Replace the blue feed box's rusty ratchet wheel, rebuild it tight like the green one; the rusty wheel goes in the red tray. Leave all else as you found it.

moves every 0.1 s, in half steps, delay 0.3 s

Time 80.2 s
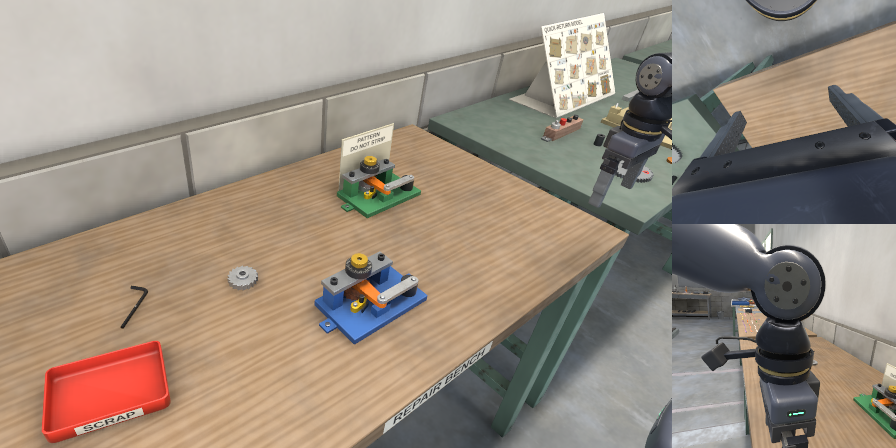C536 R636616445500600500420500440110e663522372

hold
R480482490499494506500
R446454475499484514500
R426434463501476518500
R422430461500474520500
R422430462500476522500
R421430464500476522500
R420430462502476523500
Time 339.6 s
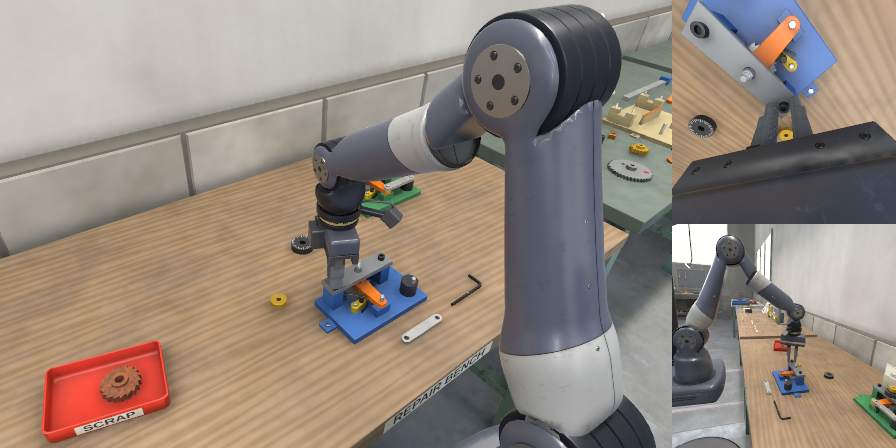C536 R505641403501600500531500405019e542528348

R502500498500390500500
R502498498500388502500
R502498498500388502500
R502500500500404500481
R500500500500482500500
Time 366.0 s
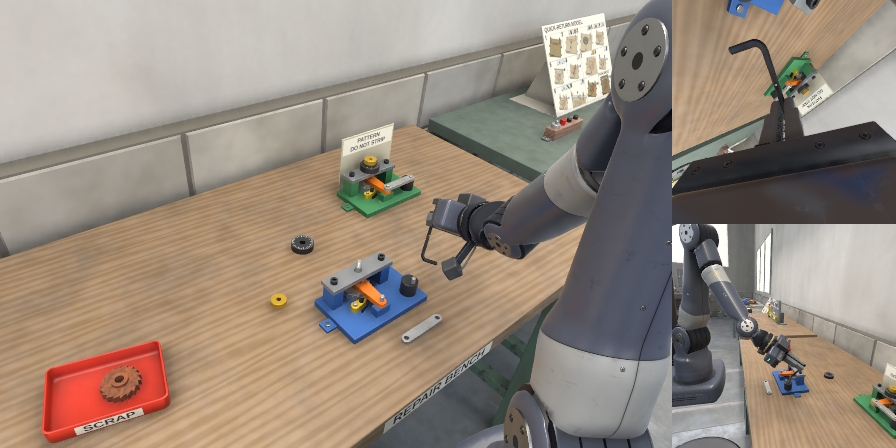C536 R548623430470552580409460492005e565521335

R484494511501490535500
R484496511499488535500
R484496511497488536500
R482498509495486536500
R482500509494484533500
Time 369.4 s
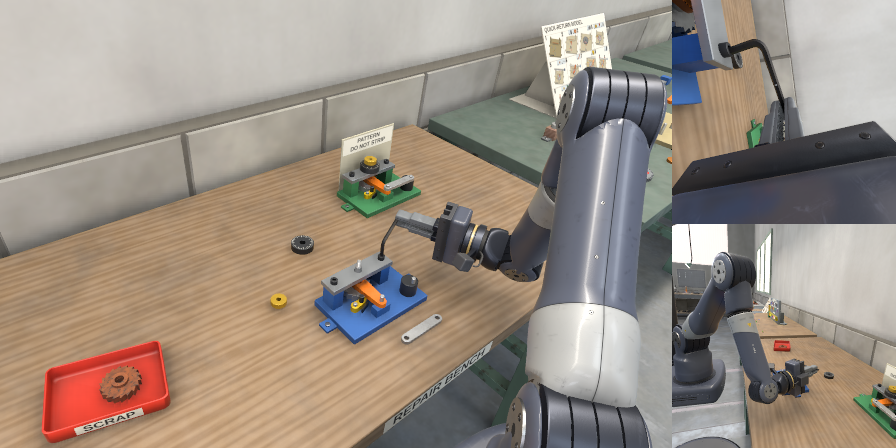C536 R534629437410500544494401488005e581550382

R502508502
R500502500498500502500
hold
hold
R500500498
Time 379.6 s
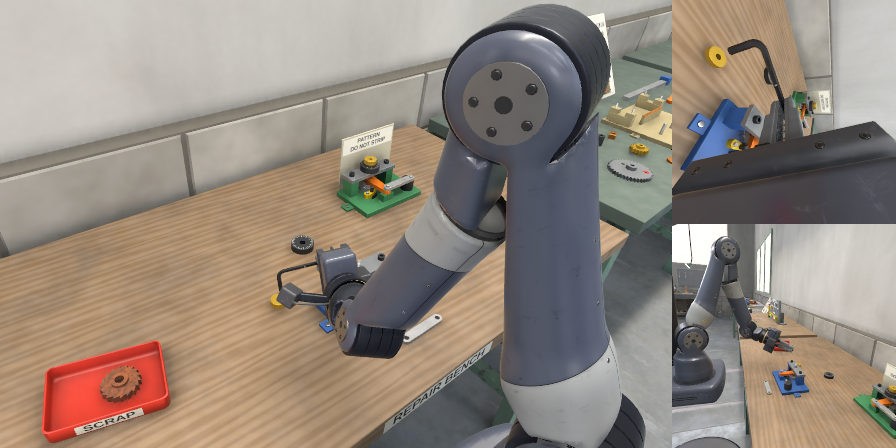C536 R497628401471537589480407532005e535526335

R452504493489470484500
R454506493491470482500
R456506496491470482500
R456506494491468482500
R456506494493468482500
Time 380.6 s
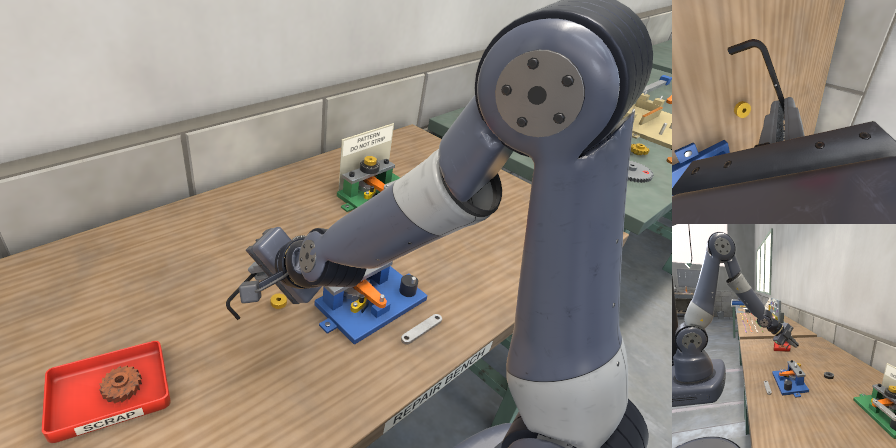C536 R471632397448565555434429522005e540524334

R461506492497468483500
R463506493497468483500
R463508493497468483500
R465508493497470483500
R467508494499468484500
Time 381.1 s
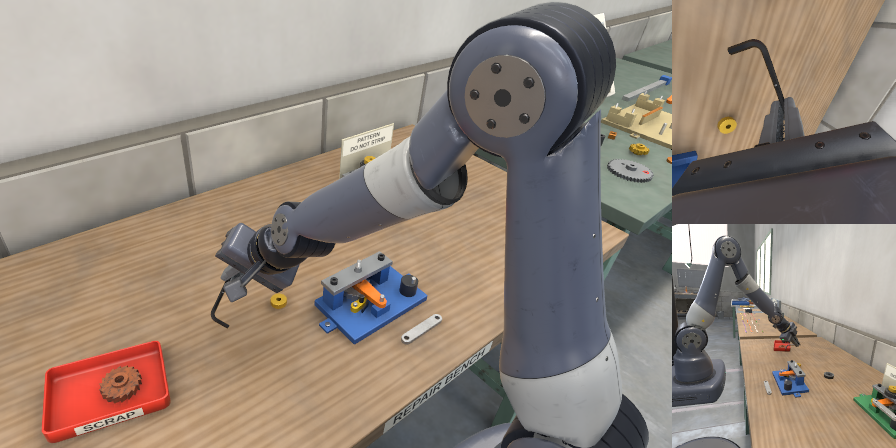C536 R460635395446576537419442501005e536526338

R467508494499468485500
R466510496499468485500
R468510496499468484500
R469510494499468484500
R469510494499468484500
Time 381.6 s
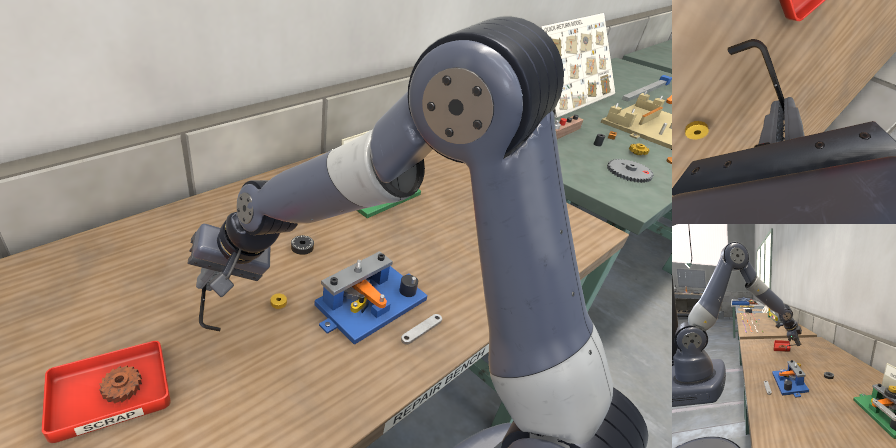C536 R450637394450584520414455476005e530530343

R468510496501468486500
R470510496501466486500
R471510494501468484500
R470510496501468484500
R468512496501468486500
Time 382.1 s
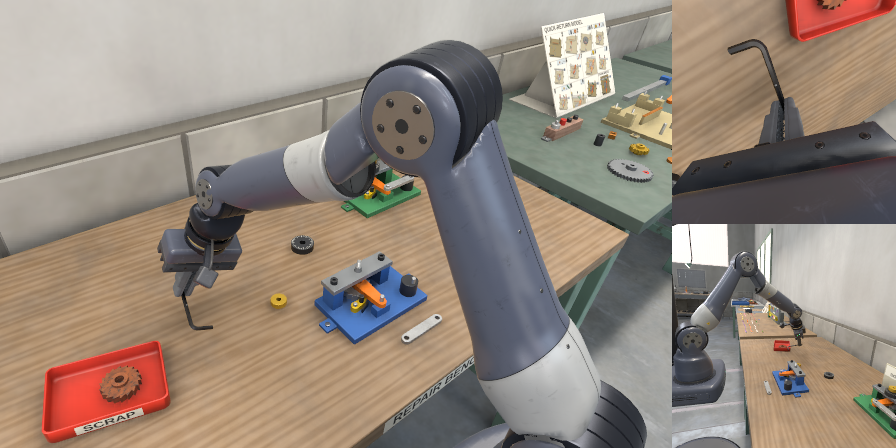C536 R442640392459591507418467452005e521537347

R468512496501468486500
R470512496501468484500
R470512498501468484500
R470512498503468486500
R468514498503466486500
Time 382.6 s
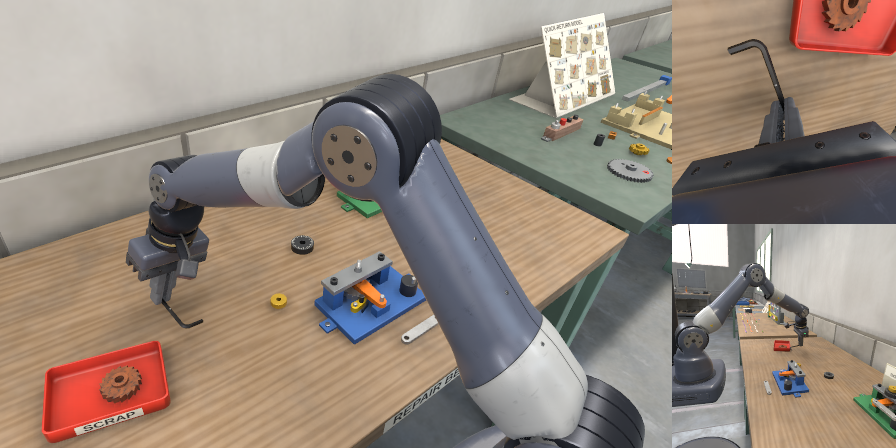C536 R432644391474597497435480426005e511546351

R466514497503466484500
R466514497503468484500
R465516499503468486500
R465518499504462489500
R480512500505436495500
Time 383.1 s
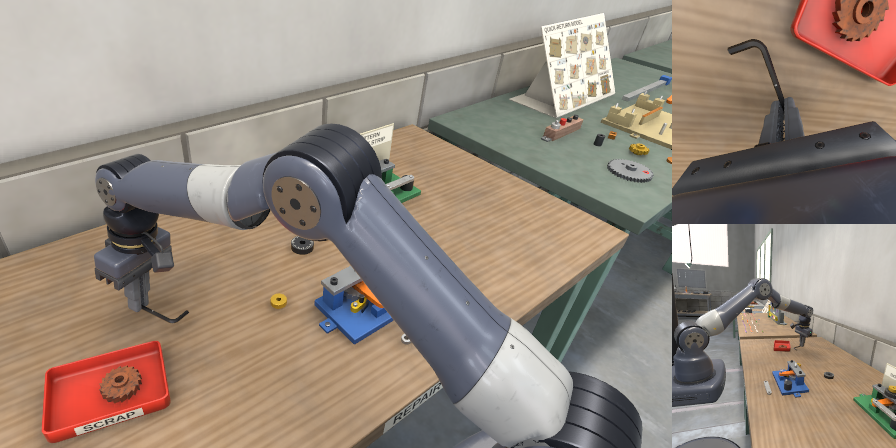C536 R422649390491599494459490409005e499560354

R496502499504406503500
R502496500501392506500
R502496498501392506500
R502498500501390506500
R502496500503390507500
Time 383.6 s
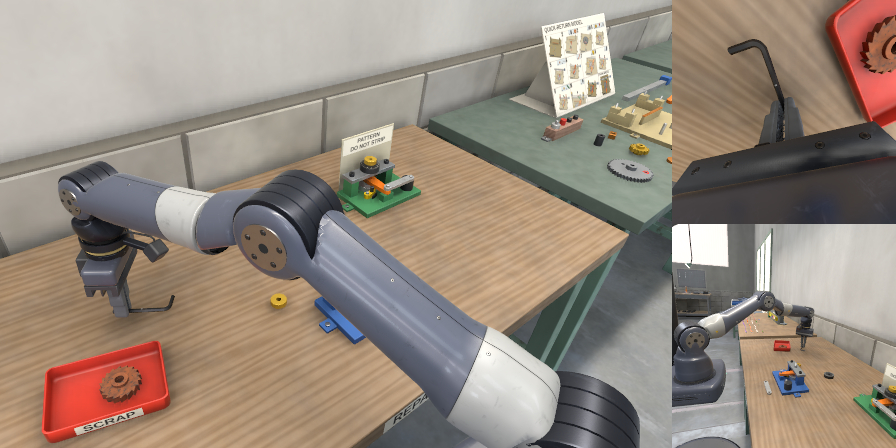C536 R417652390499600495519495402005e491574355

R502498500503390505500
R502500498501396504500
R502518498501436504500
R504532501500476502500
R504528499
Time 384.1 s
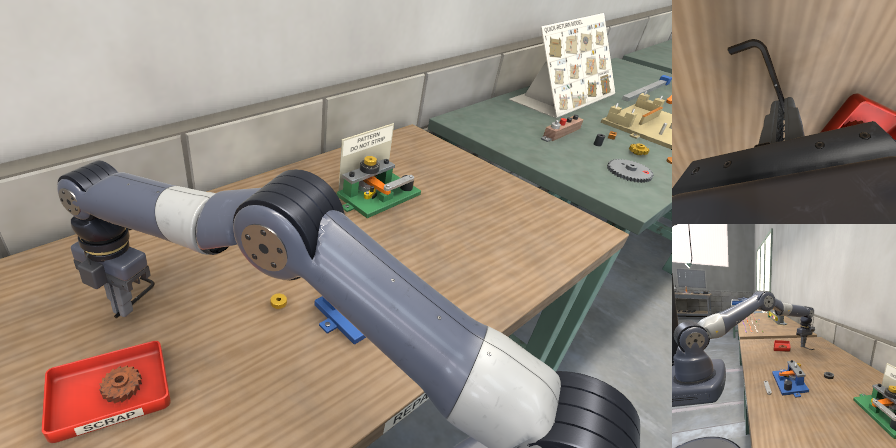C536 R416652390499600495594499466005e491574354

R502518500
hold
hold
R502504498500500500517
hold
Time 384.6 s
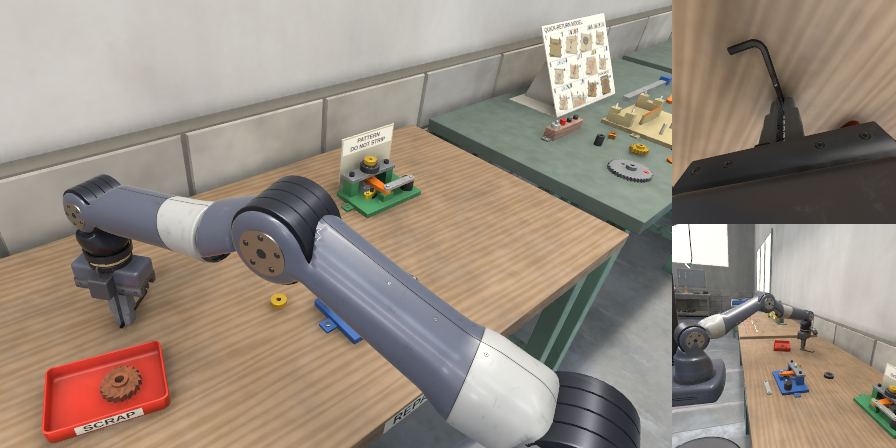C536 R417658390499600495599500485005e490576355

hold
hold
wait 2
R506504499
hold
R506482499500504500509
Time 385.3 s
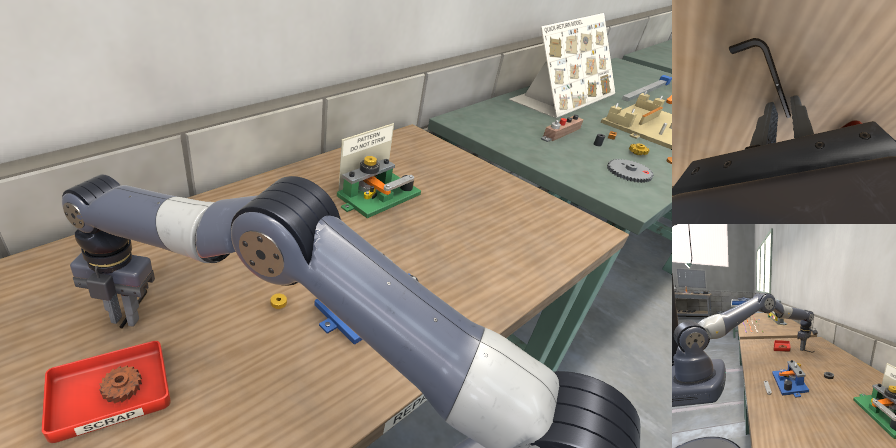C536 R416658390499600495599500485022e490577355

R506440499500510498500
R514406501500514500500
R531402498500514500500
R557424499500514498500
R584458500502514498500
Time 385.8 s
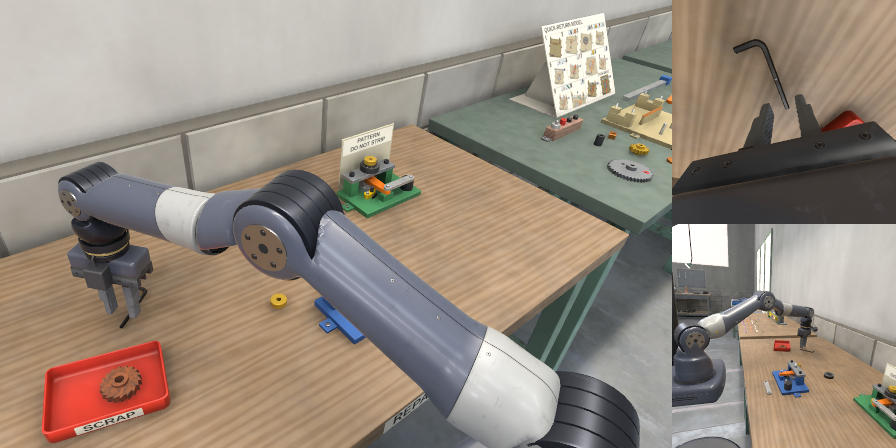C536 R417650390499600496598500480031e491574354

R602484499502514500500
R608494498500514500500
R608498498500514498500
R604500498500512498500
R604498498500512498500
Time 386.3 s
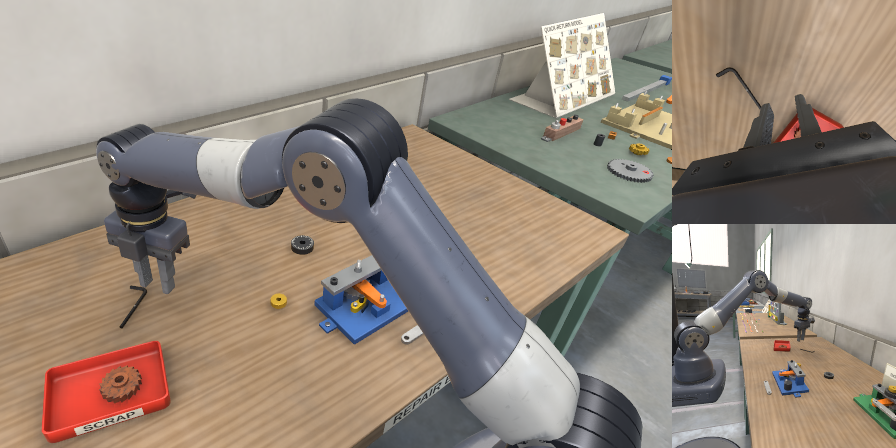C536 R433636390499600497595500469031e504552351

R606498500500514498500
R606498500500514498500
R606500498500514498500
R604500498500514498500
R604498500500514498500
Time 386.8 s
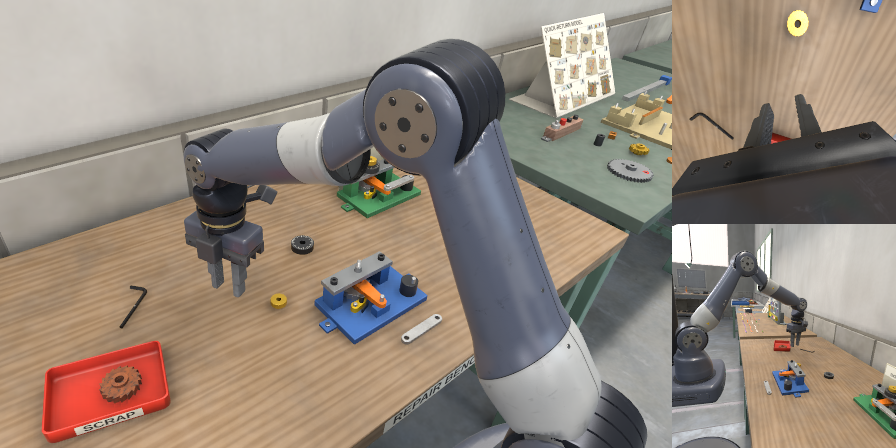C536 R462636391499600497590500457031e522536348

R606498500500514498500
R606500498500514500500
R604500498502512500500
R602498499502512498500
R604498500500514498500
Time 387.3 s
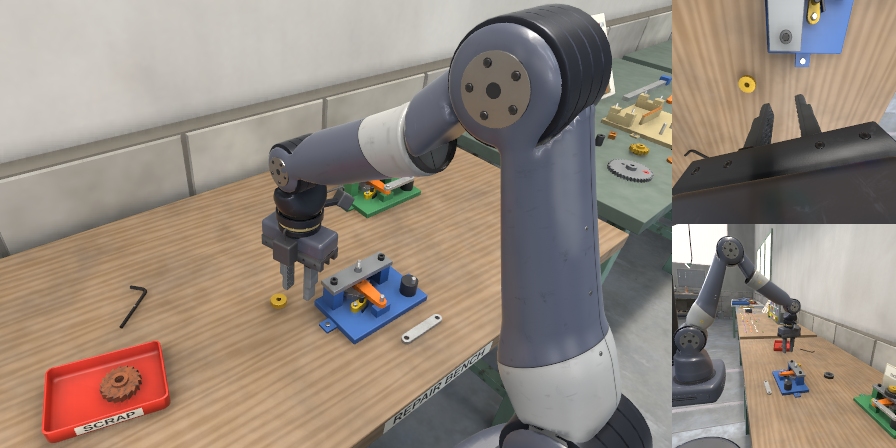C536 R490636391500600498584499445031e538527343

R604500500500514498500
R604500500500514498500
R604500500502514498500
R598510501502514498500
R592530499500514498500
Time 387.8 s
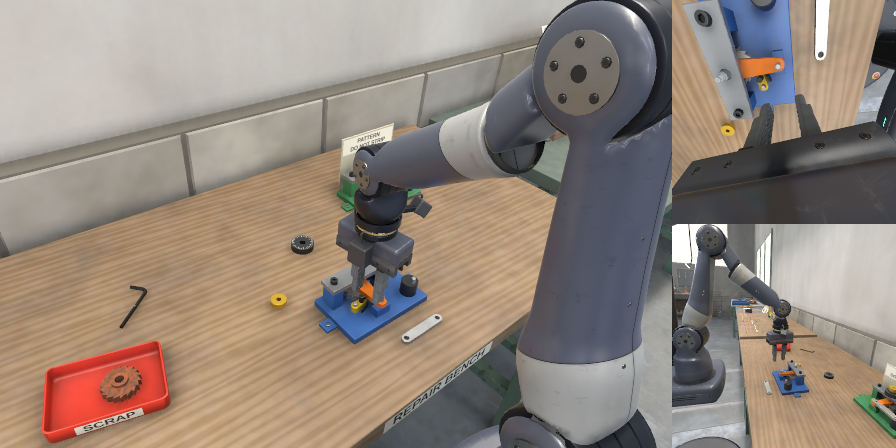C536 R521636392499600499575500434031e552522337

R569548501500514498500
R536556501500514498500
R514546501500510498500
hold
R500504500
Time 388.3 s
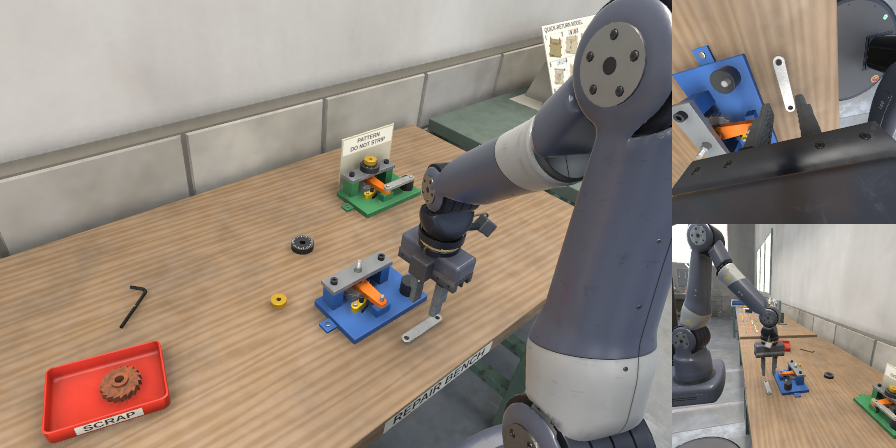C536 R544644393500600500566500425031e559521337

hold
hold
hold
R500522500
R500544500
R500542500
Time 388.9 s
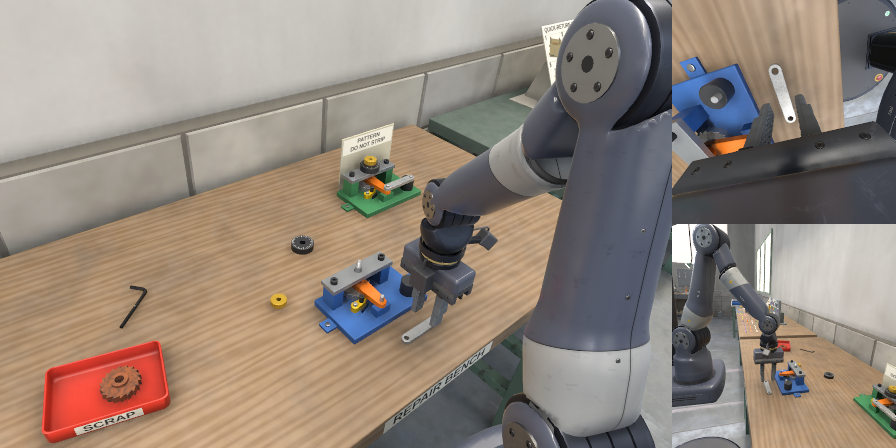C536 R544648393500600500563500423031e558523342

R500524500
R500512500
R500508500
hold
hold
